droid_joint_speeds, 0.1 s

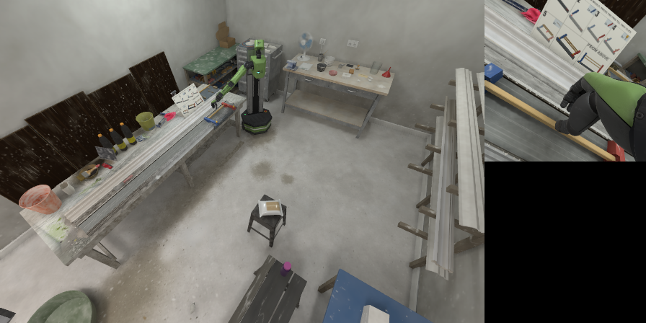R joints 41 50 45 -100 96, 414 -687 812, 5 -1 -100, -70 -72 -3, 27, tips 15 26 125, 21 67 125, 4 68 126, -12 68 122. Torso joints 600. Base. Camera 2713 -755 2388, -63 11 -76, 21 98 -4

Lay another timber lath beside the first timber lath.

[-0.21, -0.10, 0.55, -0.03, -0.30, 0.83, 0.000, 0.040, -0.010, 0.000, -0.030, -0.010, 0.000, -0.020, -0.010, 0.000, 0.000, 0.000, 0.000, 0.000, 0.000, 0.00]
